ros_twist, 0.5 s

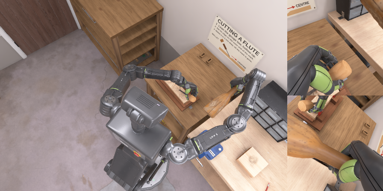R 595 -319 1095, -16 -35 -92, 29 88 -39, 0, tips 14 47 120, 21 44 123, 4 42 121, -12 47 122, -27 47 108. L 469 -102 983, -33 -38 -87, -87 48 12, 32, tips 14 -20 124, 22 -68 125, 4 -67 125, -13 -64 121, -27 -65 109. Base. Camera -173 -203 2278, 33 26 -91, 59 -81 -2

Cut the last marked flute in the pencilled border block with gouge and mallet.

right_twist: {linear: {x: 0.002, y: 0.002, z: 0.000}, angular: {x: 0.00, y: 0.00, z: 0.00}}
right_gripper: {position: 0.000}
right_thumb: {thumb_x: 0.000, thumb_y: 0.000, thumb_z: 0.000}
right_index: {index_x: 0.000, index_y: 0.000, index_z: 0.000}
right_middle: {middle_x: 0.000, middle_y: 0.000, middle_z: 0.000}
right_ring: {ring_x: 0.000, ring_y: 0.000, ring_z: 0.000}
right_little: {little_x: 0.000, little_y: 0.000, little_z: 0.000}
left_twist: {linear: {x: 0.002, y: 0.002, z: -0.001}, angular: {x: 0.00, y: 0.00, z: 0.00}}
left_gripper: {position: 0.017}
left_thumb: {thumb_x: 0.000, thumb_y: 0.000, thumb_z: 0.000}
left_index: {index_x: 0.000, index_y: 0.000, index_z: 0.000}
left_middle: {middle_x: 0.000, middle_y: 0.000, middle_z: 0.000}
left_ring: {ring_x: 0.000, ring_y: 0.000, ring_z: 0.000}
left_little: {little_x: 0.000, little_y: 0.000, little_z: 0.000}
cmd_vel: {linear: {x: 0.000, y: 0.000}, angular: {z: 0.002}}
